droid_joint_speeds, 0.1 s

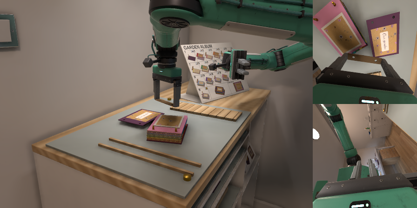R joints 63 34 -78 112 -26 51 6, 375 60 205, -58 81 0, 0 0 -100, 22. L joints 103 44 -113 102 96 -75 -52, 591 236 92, 0 0 -100, 96 -29 0, 104. Torso joints 638. Base. Camera 94 936 335, 59 -76 -29, -79 -61 0

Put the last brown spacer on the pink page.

[0.00, 0.00, 0.00, 0.00, 0.00, 0.00, 0.00, 0.80, 0.07, 0.34, -0.03, 0.26, -0.08, -0.04, 0.62, 0.11, 0.000, 0.000, 0.000, 0.00]
